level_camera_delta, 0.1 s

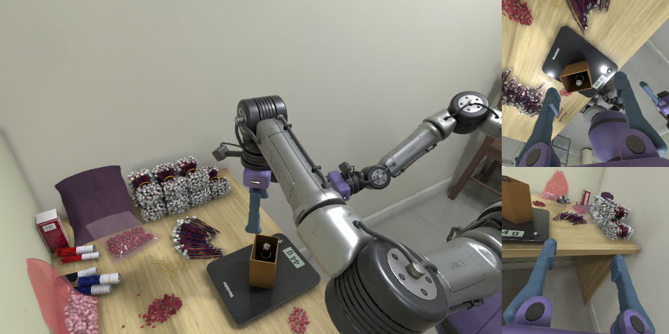R 154 588 685, -97 17 -17, -18 0 98, 90. L 23 461 490, 0 100 0, 17 0 99, 90. Camera 649, 1 59 81, 100 -2 0

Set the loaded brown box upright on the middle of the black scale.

R500500500 L500499502500500500500
